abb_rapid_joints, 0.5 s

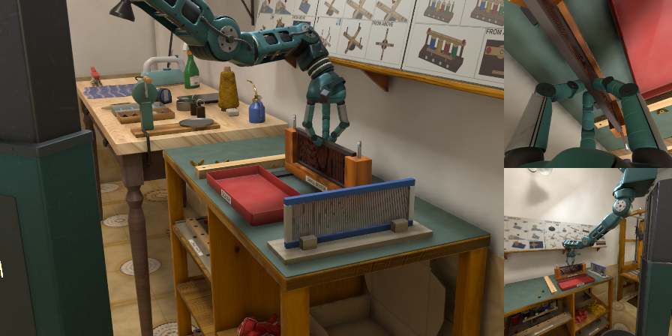R joints 18 46 46 -39 -86 -99, 575 -235 132, 0 0 -100, 16 99 0, 13, tips 0 -14 150, 15 9 152, -11 7 150. Torso joints 735. Base. Camera -702 -752 481, 83 47 -29, 48 -87 -3
MoveAbsJ [18.1,46.0,46.3,-39.4,-86.0,-98.6], vmax, fine, tool0;
g_MoveTo 12.8;
Set_thumb [0.0,-13.9,150.0];
Set_index [14.7,8.5,151.9];
Set_middle [-11.4,6.6,150.4];
Set_torso [734.7];
Set_base [0.0,0.0,0.0];

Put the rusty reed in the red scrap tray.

MoveAbsJ [18.1,46.7,60.5,-39.7,-97.5,-108.1], vmax, fine, tool0;
g_MoveTo 0.0;
Set_thumb [0.0,-9.4,148.0];
Set_index [2.2,1.8,145.4];
Set_middle [-2.8,1.5,146.0];
